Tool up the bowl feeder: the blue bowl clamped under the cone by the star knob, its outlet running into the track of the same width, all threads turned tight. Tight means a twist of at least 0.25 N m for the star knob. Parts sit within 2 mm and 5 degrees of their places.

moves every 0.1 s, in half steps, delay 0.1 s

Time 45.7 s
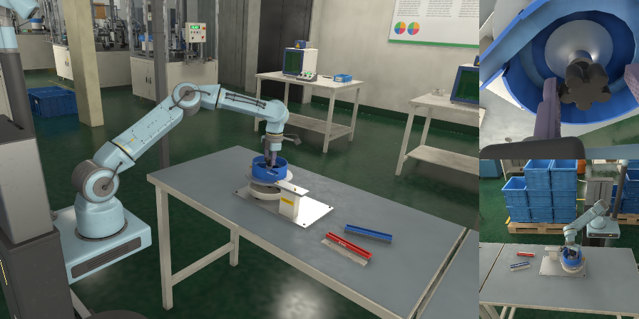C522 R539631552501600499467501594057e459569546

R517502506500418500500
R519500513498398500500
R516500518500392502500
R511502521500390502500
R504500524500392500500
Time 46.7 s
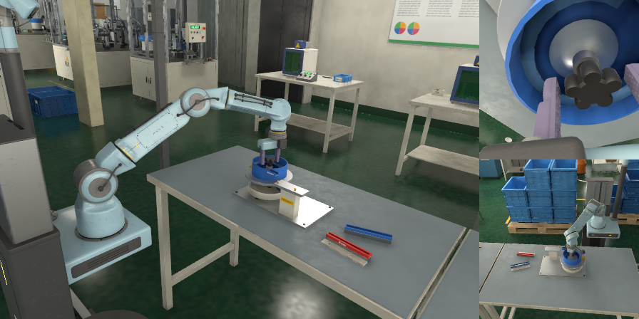C522 R543631561501600500418500443057e466570536

R479500511498392501500
R476500506500392500500
R472498503500390500500
R474500498500390500500
R477500494500390500500
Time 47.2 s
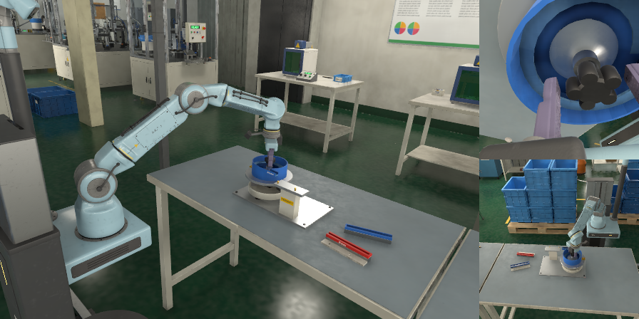C522 R537631564501600499508499400057e464564531

R479500486500392500500
R482498483500392500500
R484498480500390500500
R489500477500392500500
R496500474500394500500
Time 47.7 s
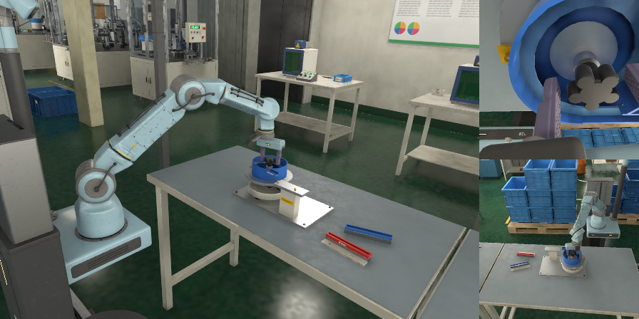C522 R531631561501600499590499457057e463558522

R502500476500398500500
R504500476500400500500
R508500483500418500500
R512500493500440500460
R511500499500466500460
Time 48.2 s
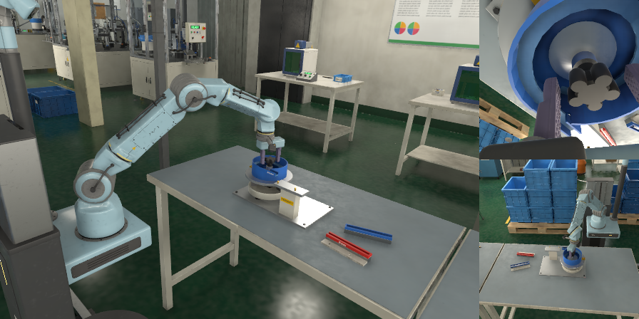C522 R531631555501600500588499548057e465557513

R504500499500488500460
R500500500500500500460
R500500500500500500490
R500500500500500500490
R498500500500502500490
